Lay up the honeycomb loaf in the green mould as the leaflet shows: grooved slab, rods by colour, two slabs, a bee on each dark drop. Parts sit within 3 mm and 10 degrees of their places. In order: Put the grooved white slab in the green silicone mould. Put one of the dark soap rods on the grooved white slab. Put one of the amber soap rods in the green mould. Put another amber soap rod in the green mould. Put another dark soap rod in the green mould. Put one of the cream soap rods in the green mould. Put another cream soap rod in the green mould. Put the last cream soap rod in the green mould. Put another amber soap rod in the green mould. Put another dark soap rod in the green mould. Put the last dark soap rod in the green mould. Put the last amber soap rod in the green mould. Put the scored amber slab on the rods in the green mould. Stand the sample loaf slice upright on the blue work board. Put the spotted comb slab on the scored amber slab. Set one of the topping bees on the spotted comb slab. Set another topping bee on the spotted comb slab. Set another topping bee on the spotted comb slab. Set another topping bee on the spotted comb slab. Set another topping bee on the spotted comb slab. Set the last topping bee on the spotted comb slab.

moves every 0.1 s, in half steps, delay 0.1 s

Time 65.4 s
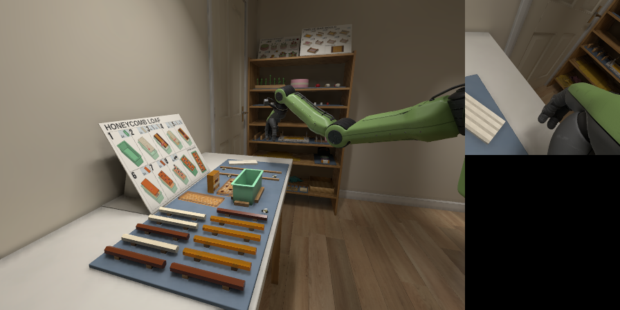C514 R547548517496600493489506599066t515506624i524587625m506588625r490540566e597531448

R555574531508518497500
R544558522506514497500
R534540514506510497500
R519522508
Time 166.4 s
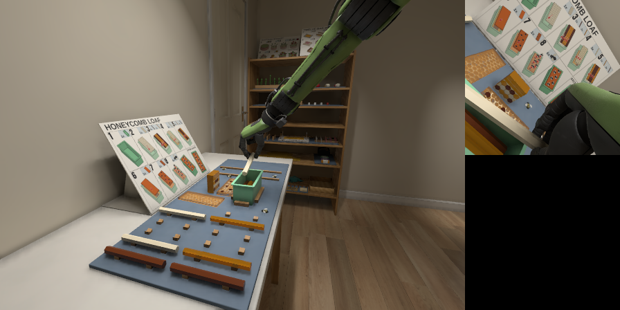C514 R516549442507595531405496531009t515534624i524558625m506559625r490543556e566458373

R495530489517500494500
R497526492515500494500
R497520492513500494500
R497516492511502493500
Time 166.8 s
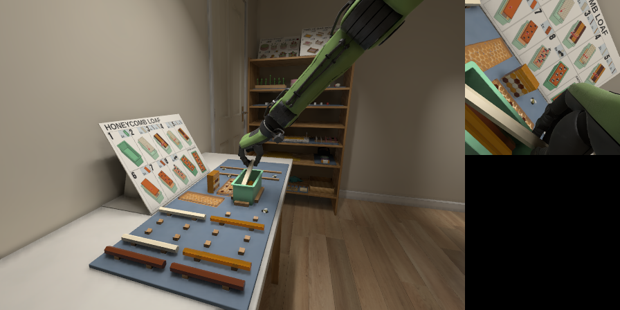C514 R515556440511591541405496532009t515534624i524558625m506559625r490543556e566463371

R497512492509502495500
R497508492506500497500
R499506492504500497500
R499504494
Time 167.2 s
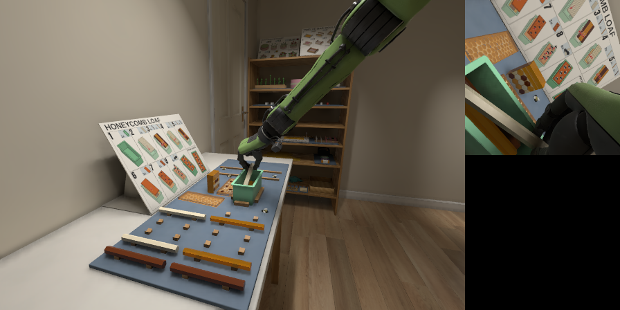C514 R515559438514587547406498533009t515534624i524558625m506559625r490543556e566466370

R499502494502500498500
R499500496
hold
hold
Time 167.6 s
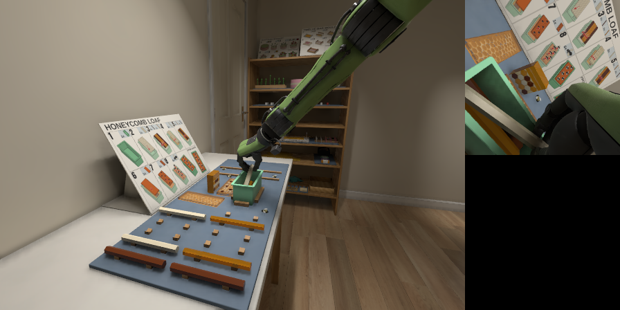C514 R514559437516586548406499533009t515534624i524558625m506559625r490543556e567466370

Rt501506498i499496499m500497499
Rt501500500i500500501m500499500
Rt500499500i500502500m500502500
Rt500498500i500503500m500503500
Rt500497500i500504499m500504500
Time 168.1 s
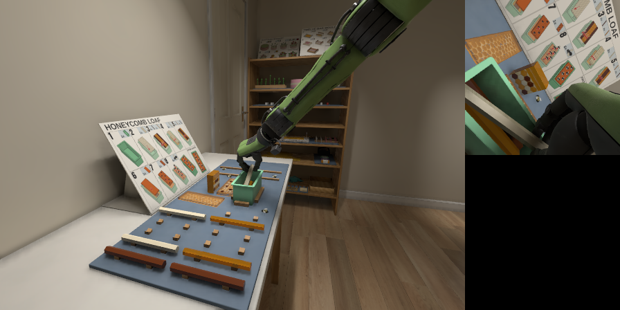C514 R514559437516586548406499533013t515532625i524560626m506561625r490543556e567466370

hold
Ri500503500r500499504
Rr500498506
Rr500497507
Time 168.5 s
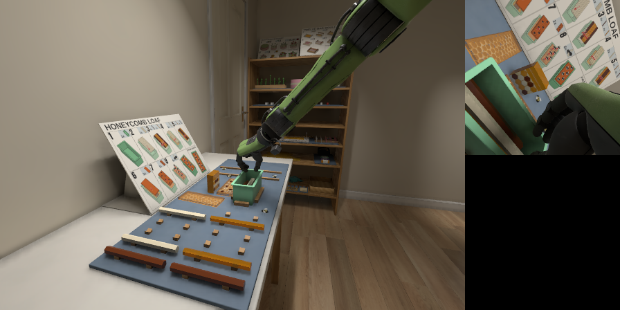C514 R514559437516586548406499533019t515530625i524564625m506564625r490542558e567466370

Rr500499505
Rr500500504
hold
hold
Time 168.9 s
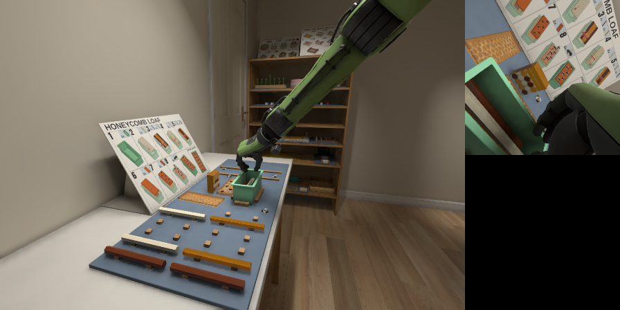C514 R514559437516586548406499533019t515530625i524564626m506564625r490540565e567466370

R500482500
R496466500500502500500
R473466491499512508500
R450474482498522520500
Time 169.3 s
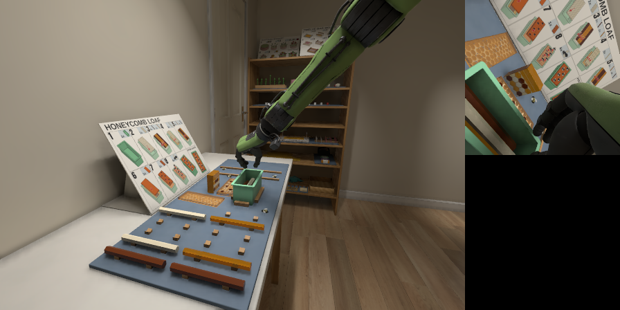C514 R513555437516586548406498535019t515530625i524564626m506564625r490541566e567461372

R435484474496532530500
R431492469496538534500
R436500464496542536500
R444506461494544533500
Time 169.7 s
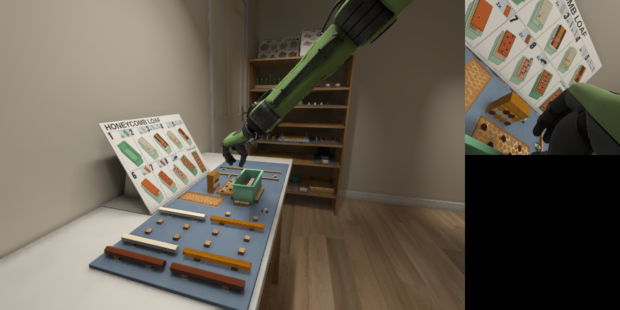C514 R500552431508590542420481556019t515530625i524564626m506564625r490541566e563461372

R451510456492546531500
R456512452490546529500
R458516448489546527500
R463520443489548525500
